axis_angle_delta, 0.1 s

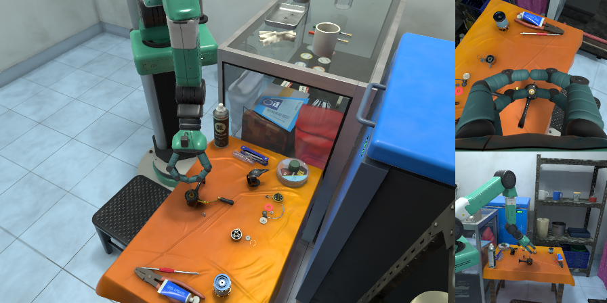R 582 -29 126, 61 -22 -76, -32 -95 2, 0, tips 18 -9 128, 18 6 127, -18 14 130, -18 -13 130. Camera 1104 -75 792, -66 20 -72, 29 96 0

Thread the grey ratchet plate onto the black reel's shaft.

position: 0.0 0.0 -1.3; thumb: 0.0 0.0 0.0; index: 0.0 0.0 0.0; middle: 0.0 -0.8 -0.4; ring: 0.0 0.8 -0.4
